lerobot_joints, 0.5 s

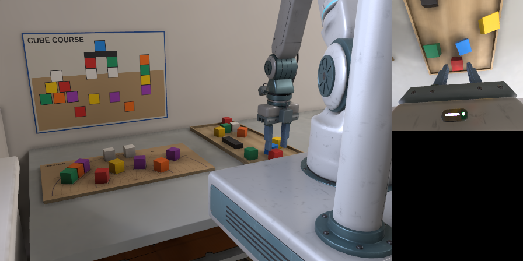R joints 26 36 5 125 -10 19 -11, 440 -146 53, 1 -1 -100, -1 -100 1, 44. Torso joints 537. Base. Camera -318 469 382, 87 -41 -29, -43 -90 -1
{"j1.pos": 25.5, "j2.pos": 36.0, "j3.pos": 5.4, "j4.pos": 124.6, "j5.pos": -10.2, "j6.pos": 19.3, "j7.pos": -10.8, "grip.pos": 40, "t1.pos": 536.7, "forward.pos": 0.0, "left.pos": 0.0, "turn_left.pos": 0.0}

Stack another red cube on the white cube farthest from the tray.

{"j1.pos": 24.4, "j2.pos": 39.9, "j3.pos": 4.2, "j4.pos": 124.1, "j5.pos": -10.7, "j6.pos": 15.8, "j7.pos": -10.2, "grip.pos": 40, "t1.pos": 536.7, "forward.pos": 0.1, "left.pos": 0.0, "turn_left.pos": 0.0}
